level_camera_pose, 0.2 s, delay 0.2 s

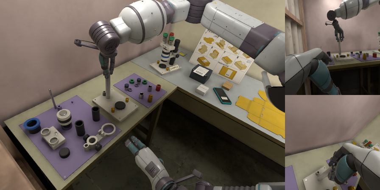R -113 453 665, -1 100 0, 10 0 99, 18, tips 20 36 153, 34 75 155, 9 74 155. L 87 605 341, -5 73 68, 78 46 -43, 119, tips 21 14 152, 30 -130 154, 6 -130 154. Base. Camera 636, 8 65 75, 99 -13 0
R472613416499600500510500599018t500500500i500500500m500500500 L522651335495573568578546457119t500500500i500500500m500500500 B500500500

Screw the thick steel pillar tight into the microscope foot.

R472613417499600499446500584030t501495500i500508500m500509500
